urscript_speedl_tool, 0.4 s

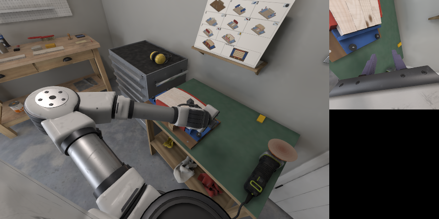R 222 460 397, 57 63 53, 53 -77 35, 44. Base. Head 22 45. Camera 661, 0 71 71, 100 0 0

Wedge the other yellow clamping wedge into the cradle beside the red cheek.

speedl(in_tool([-0.004, -0.010, 0.027, 0.07, 0.08, 0.16]), a=5)
rq_move(153)
set_base([0.000, 0.000, 0.000])
set_head([0.00, 0.00])
